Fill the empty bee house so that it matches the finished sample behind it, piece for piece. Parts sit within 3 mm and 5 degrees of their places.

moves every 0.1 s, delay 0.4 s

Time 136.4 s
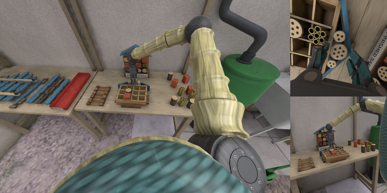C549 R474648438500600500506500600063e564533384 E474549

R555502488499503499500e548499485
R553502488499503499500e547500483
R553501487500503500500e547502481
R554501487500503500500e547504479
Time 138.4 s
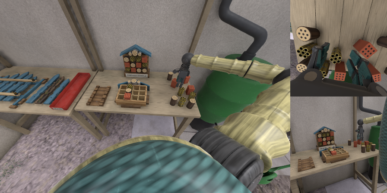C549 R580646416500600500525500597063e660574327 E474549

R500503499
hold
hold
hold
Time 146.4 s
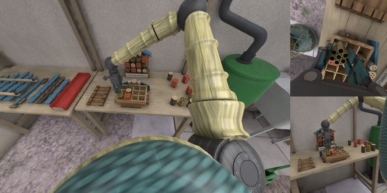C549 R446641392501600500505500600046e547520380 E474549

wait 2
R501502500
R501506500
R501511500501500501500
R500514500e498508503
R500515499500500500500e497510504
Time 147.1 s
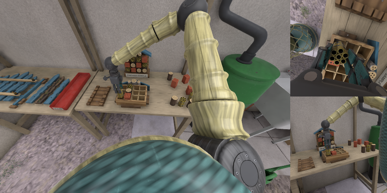C549 R446641392501600500505500600046e547520380 E474549

R500516500e496510504
R499516500e495509504
R500517499
R500517499
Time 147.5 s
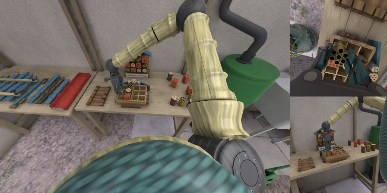C549 R446645392500600501506499600046e546521380 E474549

R500516500
R500513500
R500510499
R499507499
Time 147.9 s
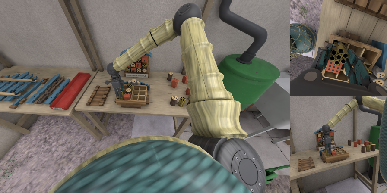C549 R446652392501600500505500600046e544526382 E474549

R499504500
hold
hold
hold
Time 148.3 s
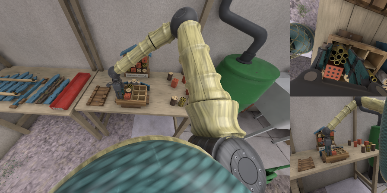C549 R447658391500600500506500600046e542528383 E474549

hold
hold
R500500500500500500510
R500500500500500500509
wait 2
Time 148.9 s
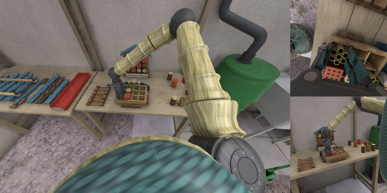C549 R446659392500600500505500600046e541529383 E474549

R500494499
R500483499e507492497
R502471501e513489496
R506461503e519482493
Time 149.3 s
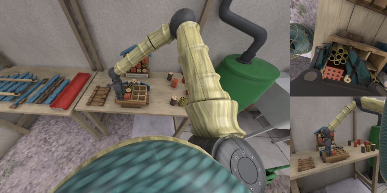C549 R446659392500600500505500600055e542529383 E474549

R517464511500502500510e527483493
R532480521500503500500e535491495
R542494528499505500500e540501498
R545500530499505500500e540505498
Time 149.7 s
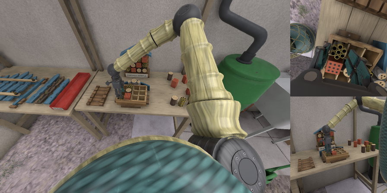C549 R447651392500600500505500600055e545526382 E474549

R545501531500505499500e539506497
R545501530501505499500e537506496
R544501529501505499500e536506495
R545502529500505500500e534508495
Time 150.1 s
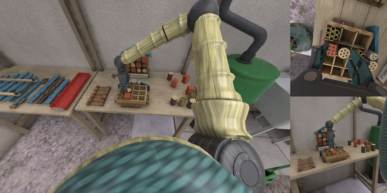C549 R461643401500600500511500599065e559522380 E474549

R545502530500505500500e533507494
R545501530500505499500e531507493
R544501529500505499500e529508493
R543501529500505500500e528508493
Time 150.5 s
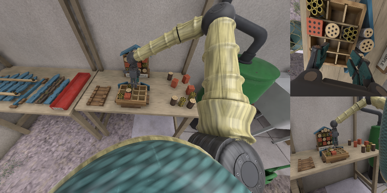C549 R483644416500600500519500598065e579525378 E474549

R544501529501505500500e526508493
R545501529501505499500e524509493
R544501529500505499500e522509493
R544501529500506499500e520510494
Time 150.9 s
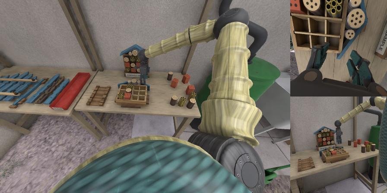C549 R502644429500600499526501596065e592529375 E474549

R544501529501506499500e519510494
R544501529501505500500
R544501529500505500500
R544501530500505499500e511510497
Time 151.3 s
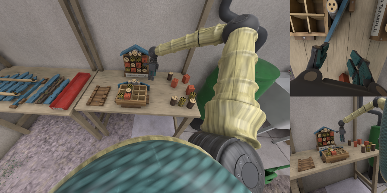C549 R519645441500600499533501594065e600532373 E474549

R544501530501505499500e510511498
R544501528501505500500e509511499
R544502528501505500500e506510500
R543504529501505499500e503512502
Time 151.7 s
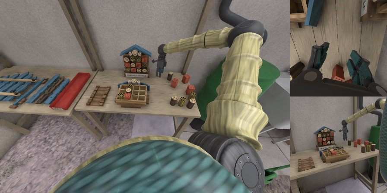C549 R540645455500600499541501591065e609538371 E474549

R538506526501504499500
R532507521500504500500
R523508515
R513509509501501499500
